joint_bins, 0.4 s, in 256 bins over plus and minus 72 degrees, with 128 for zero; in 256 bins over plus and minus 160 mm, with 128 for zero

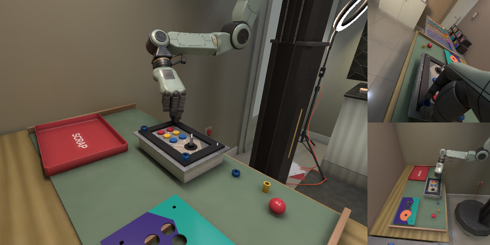R joints -12 17 75 37 -89 -86, 532 220 894, 1 0 -100, -13 99 0, 6, tips 20 38 148, 21 73 150, 8 54 76, -13 52 68. Torso joints 813. Base. Camera 688 860 1166, -26 -87 -41, -96 27 3

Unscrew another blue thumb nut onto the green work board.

124 146 99 123 108 83 0 128 128 128 128 128 128 128 128 128 128 128 128 128 128 128 128
